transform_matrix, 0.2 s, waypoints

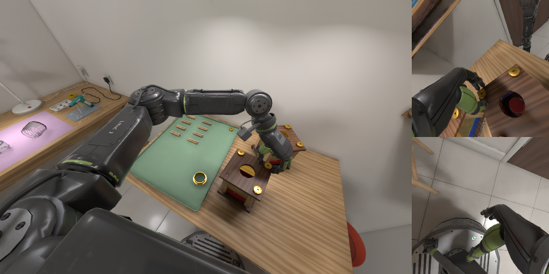R -63 -312 445, 37 52 -77, -37 -67 -64, 96, tips 15 -12 123, 21 106 124, 4 106 125, -13 107 122, -28 104 102. L 391 -97 1016, -1 0 -100, 31 95 0, 31, tips 15 -24 124, 24 -70 125, 6 -69 125, -10 -40 66, -21 -39 60. Base. Head 19 48. Camera 95 24 1424, 63 22 -74, 32 -95 0
right matrix: 0.849 -0.375 0.372 -0.063 -0.525 -0.672 0.522 -0.312 0.054 -0.639 -0.767 0.445; gripper: 0.096; thumb: 0.015 -0.012 0.123; index: 0.021 0.106 0.124; middle: 0.004 0.106 0.125; ring: -0.013 0.107 0.122; little: -0.028 0.104 0.102
left matrix: -0.950 0.311 -0.009 0.391 0.311 0.950 0.002 -0.097 0.009 -0.001 -1.000 1.016; gripper: 0.031; thumb: 0.015 -0.024 0.124; index: 0.024 -0.070 0.125; middle: 0.006 -0.069 0.125; ring: -0.010 -0.040 0.066; little: -0.021 -0.039 0.060
base: 0.000 0.000 0.000
head: 0.329 0.837

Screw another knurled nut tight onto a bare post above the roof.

right matrix: 0.849 -0.374 0.373 -0.063 -0.525 -0.673 0.521 -0.312 0.056 -0.638 -0.768 0.445
left matrix: -0.950 0.311 -0.009 0.391 0.311 0.950 0.002 -0.096 0.009 -0.001 -1.000 1.016; gripper: 0.021; thumb: 0.015 -0.032 0.124; index: 0.024 -0.065 0.125; middle: 0.006 -0.062 0.125
